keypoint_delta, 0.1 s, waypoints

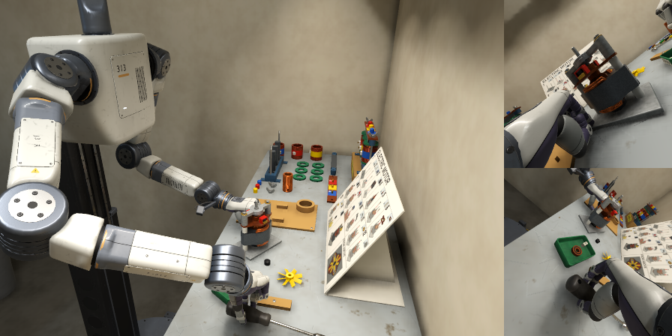R -19 607 594, 8 100 -5, 30 3 95, 26, tips 16 24 124, 24 64 125, 6 65 125, -10 43 56, -22 41 51. L 23 627 961, 58 77 -25, -71 64 31, 0, tips 21 -44 80, 17 -49 125, 6 -44 74, -10 -41 66, -22 -39 60. Base. Camera 644, 0 39 92, 100 1 0

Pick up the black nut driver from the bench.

R501485509505501514497500487t503534488i497483494m500483493r500500500l500500500 L503513499494504503495505503t500500500i501504499m500500500r500500500l500500499 B500500500
